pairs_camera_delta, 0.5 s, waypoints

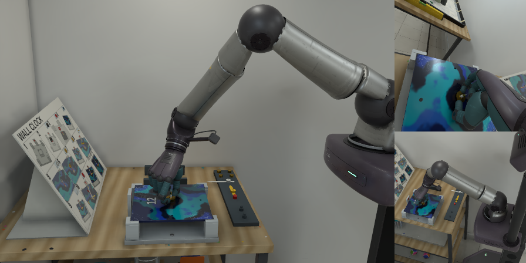R -74 188 968, -3 96 28, -42 24 -88, 9, tips 17 30 107, 18 62 108, 6 45 63, -10 41 57, -22 41 51. Base. Camera 1352, 4 -96 -28

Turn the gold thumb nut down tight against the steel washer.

position x=+3 y=+0 z=+3 rotation rx=-2.5 ry=+74.1 rz=+22.1 grip=-9 thumb thumb_x=+1 thumb_y=+10 thumb_z=-5 index index_x=+2 index_y=-12 index_z=-6 middle middle_x=+0 middle_y=+0 middle_z=+0 ring ring_x=+0 ring_y=+1 ring_z=-1 little little_x=+0 little_y=+1 little_z=+0 | base forward=+0 left=+0 turn_left=+0.0
